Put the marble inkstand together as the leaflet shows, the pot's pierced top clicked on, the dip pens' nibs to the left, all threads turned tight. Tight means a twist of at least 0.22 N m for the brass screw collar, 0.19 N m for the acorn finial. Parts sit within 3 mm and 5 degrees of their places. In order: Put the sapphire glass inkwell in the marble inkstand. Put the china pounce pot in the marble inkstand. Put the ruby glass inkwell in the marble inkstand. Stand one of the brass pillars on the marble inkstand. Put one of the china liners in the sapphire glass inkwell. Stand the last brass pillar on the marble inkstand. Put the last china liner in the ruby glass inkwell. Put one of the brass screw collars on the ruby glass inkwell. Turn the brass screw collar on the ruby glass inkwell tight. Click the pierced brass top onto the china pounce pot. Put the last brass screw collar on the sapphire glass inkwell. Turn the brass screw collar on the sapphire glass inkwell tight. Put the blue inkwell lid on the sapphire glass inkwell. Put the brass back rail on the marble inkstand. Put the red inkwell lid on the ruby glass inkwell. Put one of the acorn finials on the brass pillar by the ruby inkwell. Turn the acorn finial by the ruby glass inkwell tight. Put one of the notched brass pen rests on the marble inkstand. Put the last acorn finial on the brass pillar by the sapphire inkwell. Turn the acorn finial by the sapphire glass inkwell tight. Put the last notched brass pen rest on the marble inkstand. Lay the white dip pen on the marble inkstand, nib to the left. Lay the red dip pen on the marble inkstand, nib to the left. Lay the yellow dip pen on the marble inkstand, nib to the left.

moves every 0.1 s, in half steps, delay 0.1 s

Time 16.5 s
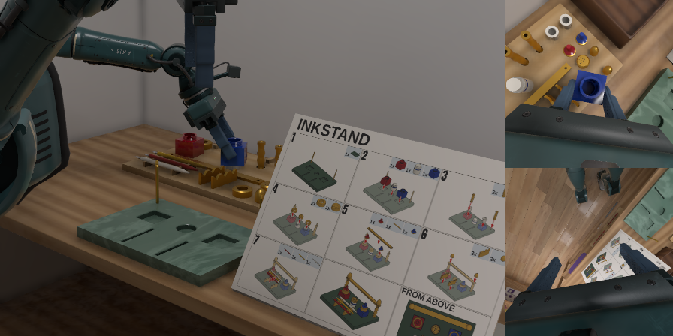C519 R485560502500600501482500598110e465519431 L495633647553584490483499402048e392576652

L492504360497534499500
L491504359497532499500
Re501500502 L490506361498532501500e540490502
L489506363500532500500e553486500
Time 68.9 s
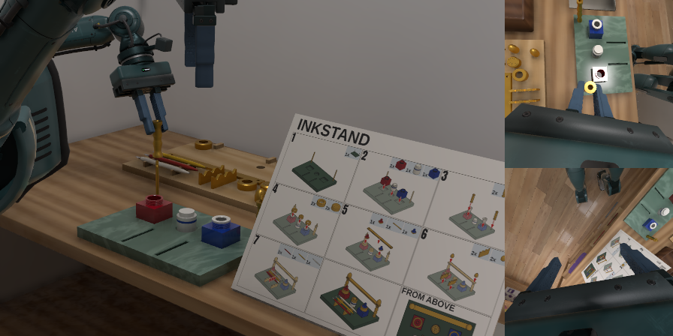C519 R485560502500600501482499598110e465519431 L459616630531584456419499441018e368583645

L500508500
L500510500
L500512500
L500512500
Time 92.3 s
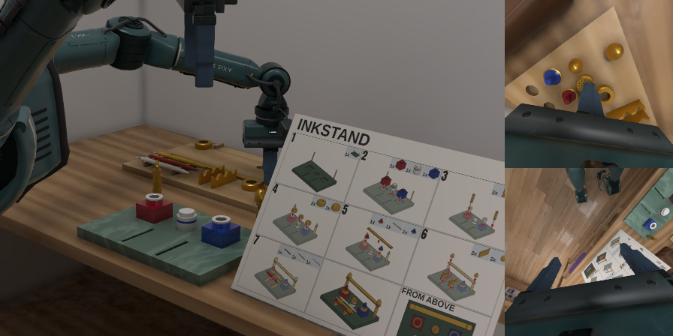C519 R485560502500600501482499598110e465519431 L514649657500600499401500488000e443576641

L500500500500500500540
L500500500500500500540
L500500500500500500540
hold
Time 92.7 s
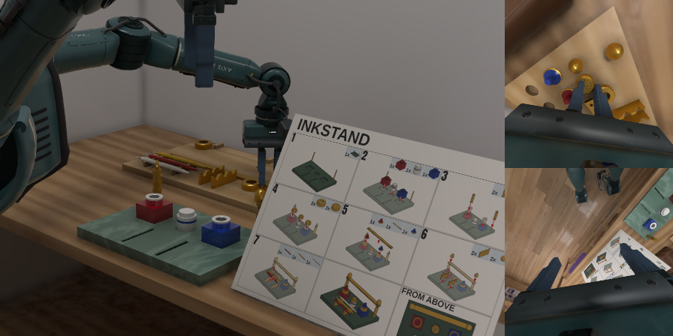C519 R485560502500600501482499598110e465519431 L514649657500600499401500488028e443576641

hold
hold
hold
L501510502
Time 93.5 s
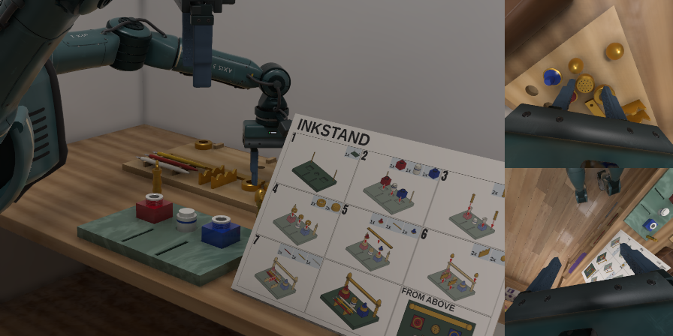C519 R485560502500600501482499598110e465519431 L514650657500600499401500489050e444577640

L501496502
L501492502
L500492500
hold
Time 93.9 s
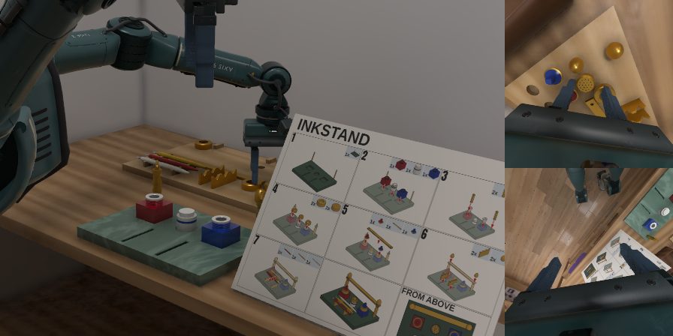C519 R485560502500600501482499598110e465519431 L514648657500600499401500489050e443576641

hold
hold
hold
L500494500
L500490500
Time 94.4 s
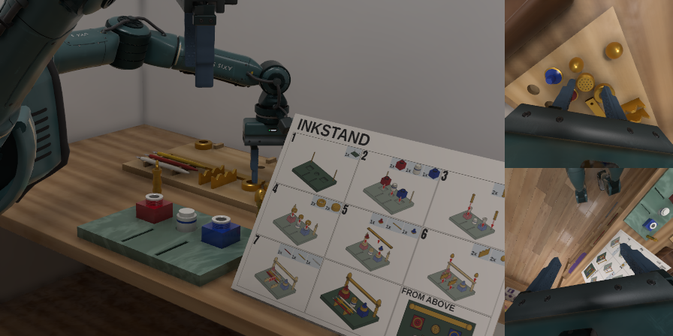C519 R485560502500600501482499598110e465519431 L514648657500600499401500489050e442576641

L501486497500498500500
L499488498
L500490500
hold
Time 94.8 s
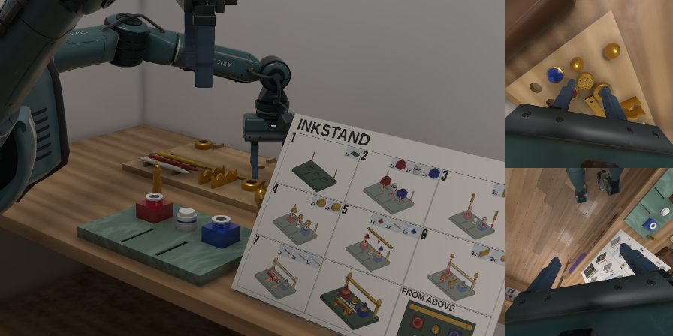C519 R485560502500600501482499598110e465519431 L514646657500600499401500488050e442575641

hold
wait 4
L503502498501500502500
L506502498
L509500499
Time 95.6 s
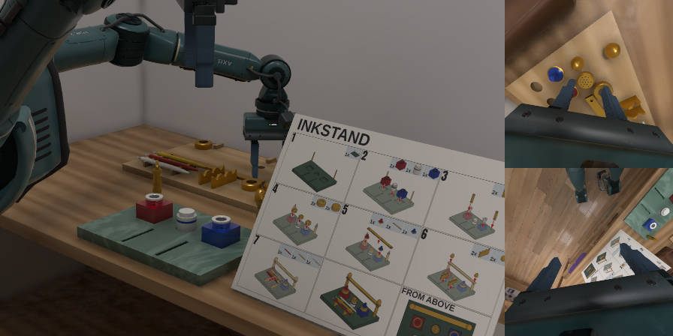C519 R485560502500600501482499598110e465519431 L514646657500600499401500488050e443575640

L509500499
L506500498
hold
hold
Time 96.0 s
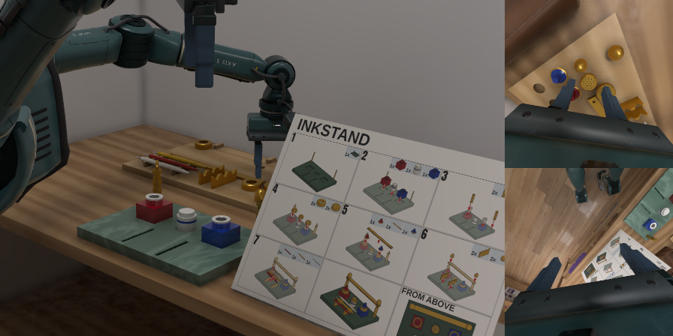C519 R485560502500600501482499598110e465519431 L516646657500600499401500488050e444575639

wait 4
L500508500500502500500
L500518500
L500528500499500498500
L500530500501500497500
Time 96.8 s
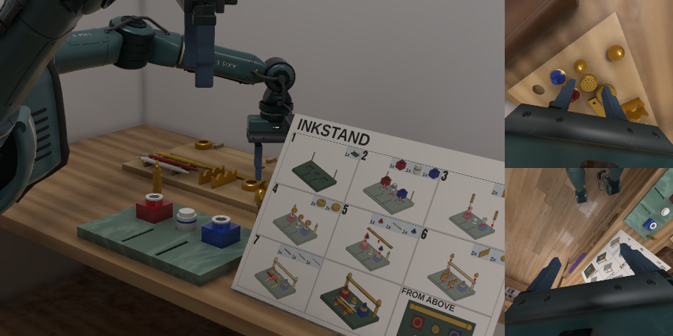C519 R485560502500600501482499598110e465519431 L516648657500600499401500489050e445577639

L500524500
L498522501500502500460
L498524501498500501460
L501522502499500498460
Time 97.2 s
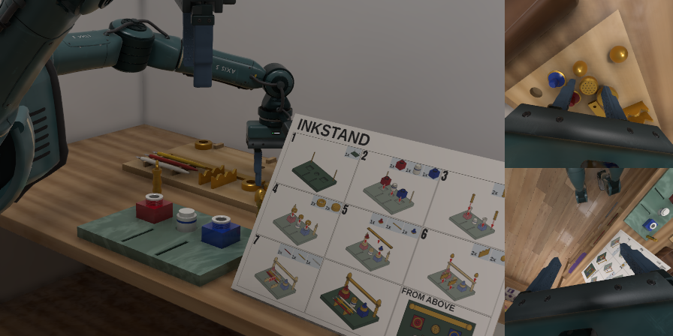C519 R484560502500600501482499598110e465519431 L515650656500600499401500489041e445577639

L504522502499500498463
hold
hold
L500524500500502500500
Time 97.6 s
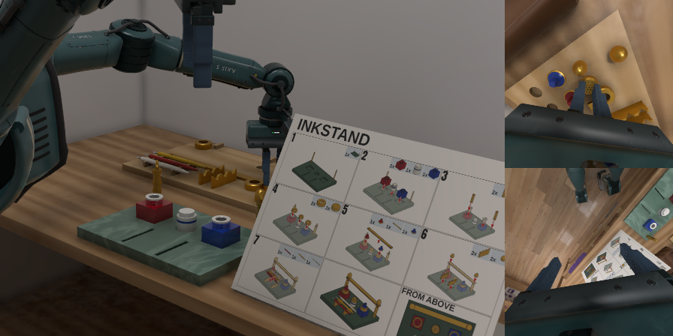C519 R484560502500600501482499598110e465519431 L516649657501600499401500489006e445577639

hold
hold
hold
L501504502500500500500
hold
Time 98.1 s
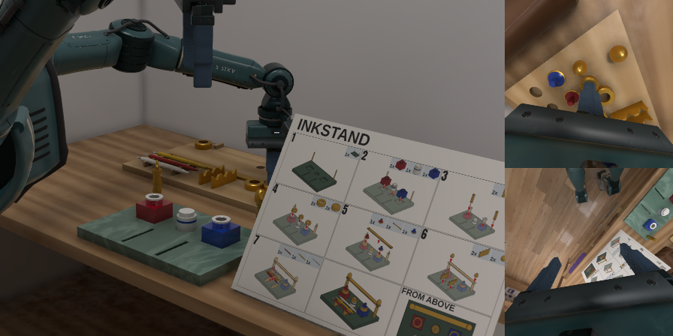C519 R484560502500600501482499598110e465519431 L516649657501600499401501489000e445577639

hold
hold
L500500500
hold
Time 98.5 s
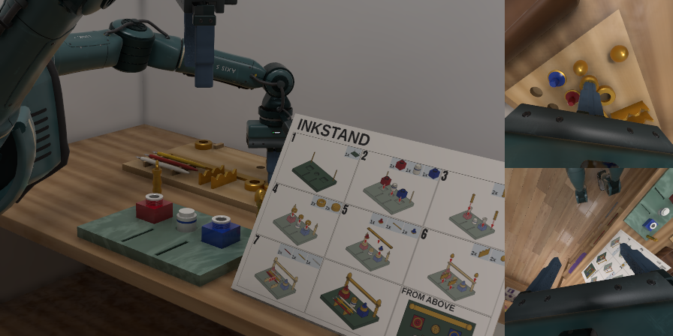C519 R485560502500600501482499598110e465519431 L516649657501600499401501489000e444577639

hold
hold
hold
L500500500500500500540
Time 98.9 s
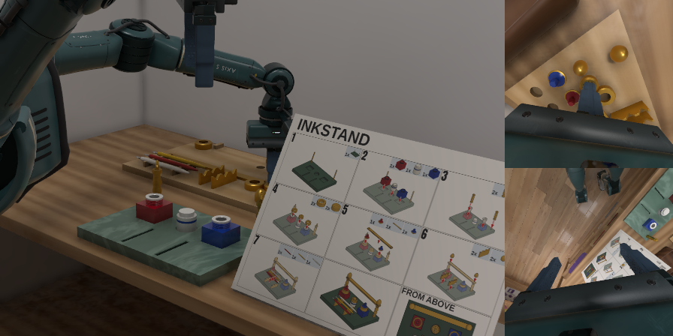C519 R485560502500600501482499598110e465519431 L516649657501600499401501489000e444577639

L500500500500500500540
L500500500500500500540
L500500500500500500539
hold
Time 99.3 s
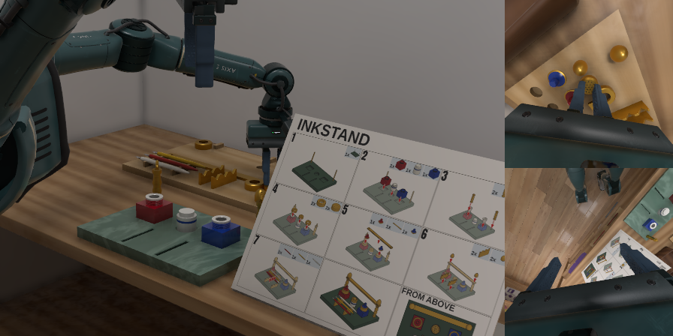C519 R485560502500600501482499598110e465519431 L516649657501600499401501489025e444577639

hold
hold
hold
L500510500
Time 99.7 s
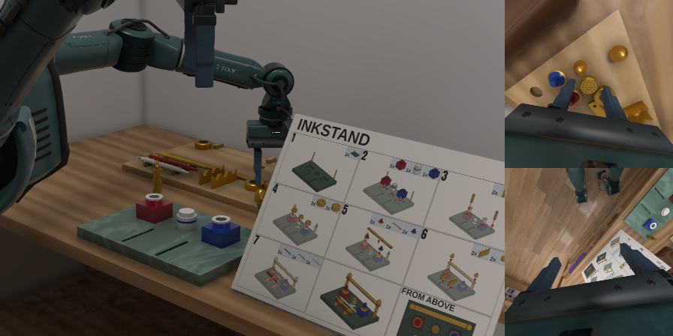C519 R485560502500600501482499598110e465519431 L516649657501600499401501489050e444577639

L500526500
L500526500
L500514500498502501500
L500504500
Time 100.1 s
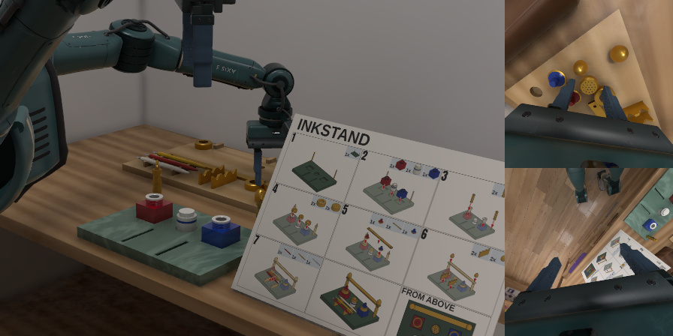C519 R484560502500600501482499598110e465519431 L516649657501600499401500489050e445577639

L500498500
L500494500
hold
hold
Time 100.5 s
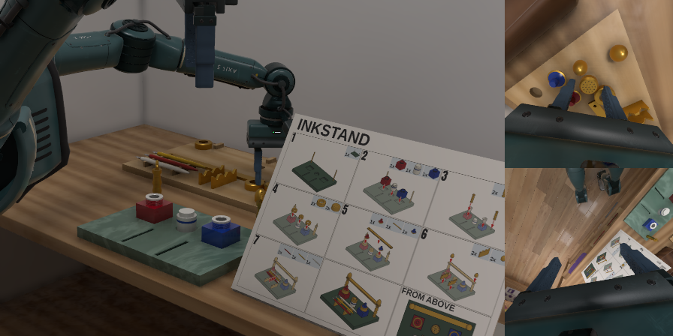C519 R485560502500600501482499598110e465519431 L516649657500600498401500490050e445577639

hold
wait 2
L500492500
L500486500
L500484500502498499500
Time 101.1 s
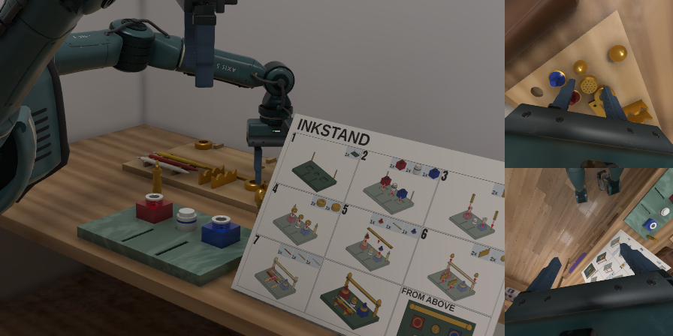C519 R485560502500600501482499598110e465519431 L516648657500600498401500490050e444576640

L500486500
L500490500
hold
hold
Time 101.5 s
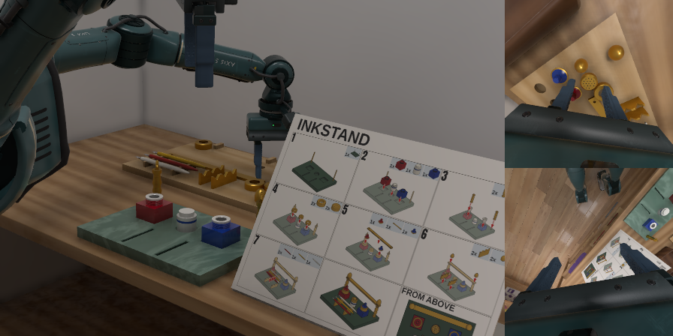C519 R485560502500600501482499598110e465519431 L516645657501600499401501489050e444575640

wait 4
L500510500
L500520500498500501500
L500530500
L500532500
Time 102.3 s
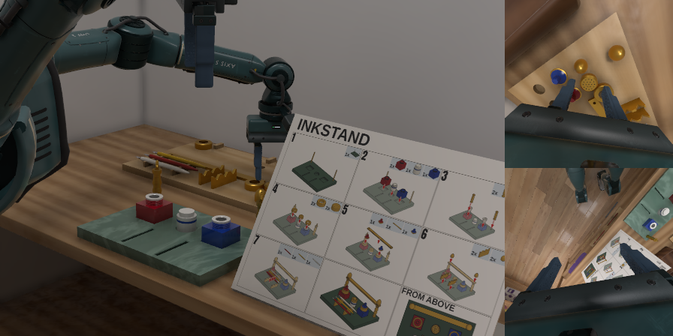C519 R485560502500600501482499598110e465519431 L516648657500600498401500489050e445577639

L500526500
L500524500
L500524500500500500460
L500524500500500500460
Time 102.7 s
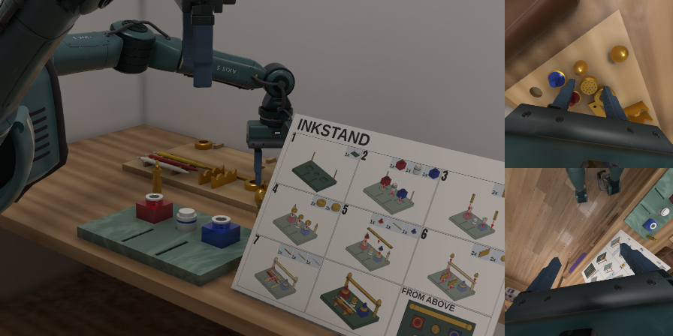C519 R484560502500600501482499598110e465519431 L516650657500600499401500488050e446578639

L503524501499500498460
L504524499499502498461
hold
hold
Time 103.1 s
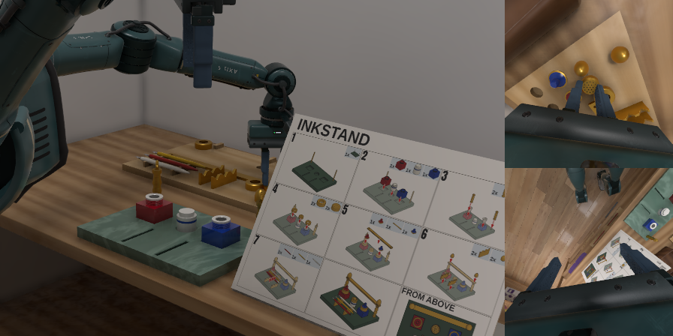C519 R485560502500600501482499598110e465519431 L517649657500600499401500489015e446578638

L494526502498500501500
hold
hold
hold
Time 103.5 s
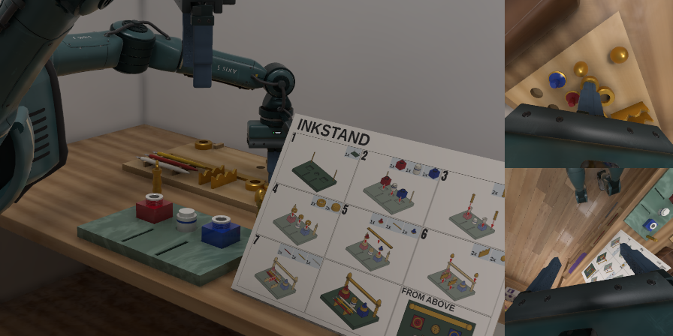C519 R484560502500600501482499598110e465519431 L516649656501600498401501489000e445578639

L502504503
hold
hold
hold
hold
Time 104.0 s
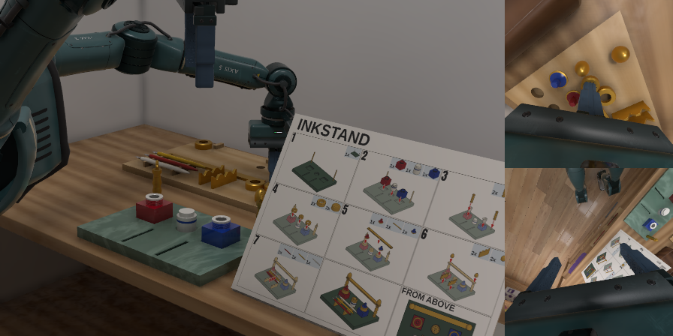C519 R485560502500600501482499598110e465519431 L517649657500600498401500489000e446578638

L500502500
hold
hold
hold
L500500500
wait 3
L500500500500500500540
L500500500500500500540
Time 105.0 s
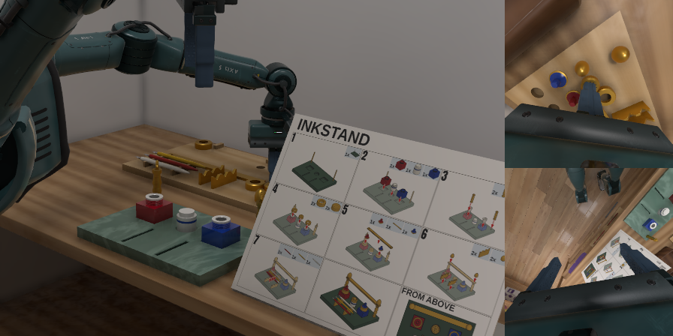C519 R485560502500600501482499598110e465519431 L517649657500600498401500489004e446578638

L500500500500500500540
L500500500500500500537
hold
hold
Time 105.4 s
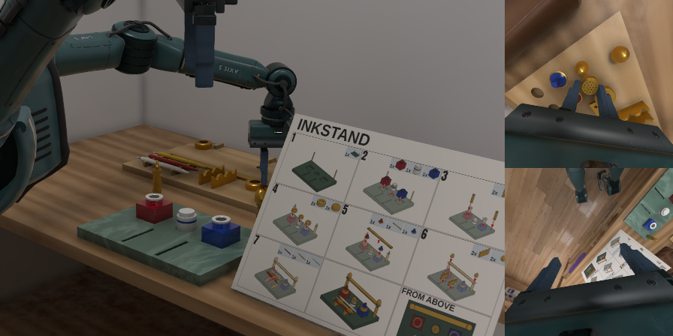C519 R485560502500600501482499598110e465519431 L517649657500600498401500489040e446578638

hold
hold
L500502500
L498514501
L494528502
